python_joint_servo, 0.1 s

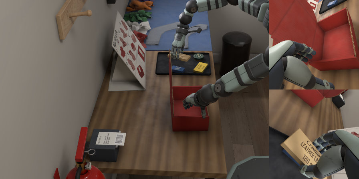R joints 98 68 68 77 50 -34 -133, 496 -387 87, 0 -1 -100, 47 88 -1, 43, tips 12 13 104, 18 69 105, 3 69 105, -11 69 102. L joints 138 39 11 112 -7 -21 -70, 465 179 150, -10 -16 -98, -57 82 -7, 69, tips 12 2 105, 17 -80 106, 3 -80 105, -10 -81 102. Torso joints 716. Base. Camera 634 1405 1105, 5 -82 -57, -100 -3 -5
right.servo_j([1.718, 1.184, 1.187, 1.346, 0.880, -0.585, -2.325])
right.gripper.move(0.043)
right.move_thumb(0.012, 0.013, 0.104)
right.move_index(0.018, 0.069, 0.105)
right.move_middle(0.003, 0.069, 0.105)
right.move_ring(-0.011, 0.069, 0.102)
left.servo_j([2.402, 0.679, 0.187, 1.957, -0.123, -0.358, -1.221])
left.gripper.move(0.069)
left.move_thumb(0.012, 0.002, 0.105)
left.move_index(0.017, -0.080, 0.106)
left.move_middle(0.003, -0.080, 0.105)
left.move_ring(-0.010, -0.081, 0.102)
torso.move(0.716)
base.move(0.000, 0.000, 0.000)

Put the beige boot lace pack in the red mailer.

right.servo_j([1.758, 1.152, 1.196, 1.494, 0.892, -0.544, -2.272])
right.gripper.move(0.028)
right.move_thumb(0.013, 0.027, 0.102)
right.move_index(0.017, 0.060, 0.104)
right.move_middle(0.003, 0.065, 0.104)
right.move_ring(-0.011, 0.067, 0.102)
left.gripper.move(0.070)
left.move_thumb(0.013, 0.002, 0.105)
left.move_middle(0.003, -0.081, 0.106)
left.move_ring(-0.010, -0.080, 0.102)
base.move(0.000, 0.000, -0.001)
